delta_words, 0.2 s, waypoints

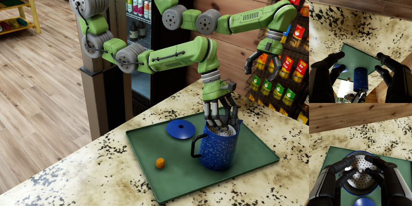R 244 556 655, 33 82 -47, -82 0 -57, 20, tips 18 -18 147, 18 18 147, -18 19 146, -18 -19 146. L 452 539 957, -21 94 -27, 79 0 -61, 77, tips 18 47 147, 18 -46 147, -18 -46 147, -18 46 147. Base. Camera 730, 1 59 81, 100 -2 0

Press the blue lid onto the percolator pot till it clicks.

R left 2 up 15 away 3 open 12t500492500i500509500m500508500r500492500 L right 0 open 1t500500499i500499499m500499499r500501499 B500500500
